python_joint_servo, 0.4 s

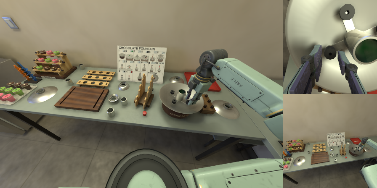R joints 84 104 -78 106 -73 97 92, 633 -228 135, 0 0 -100, 93 37 0, 31. Torso joints 616. Base. Camera 237 10 548, 70 9 -71, 12 -99 0
arm.servo_j([1.473, 1.813, -1.370, 1.853, -1.281, 1.692, 1.612])
arm.gripper.move(0.031)
torso.move(0.616)
base.move(0.000, 0.000, 0.000)

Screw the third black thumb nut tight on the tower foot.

arm.servo_j([1.467, 1.773, -1.343, 1.861, -1.315, 1.723, 0.667])
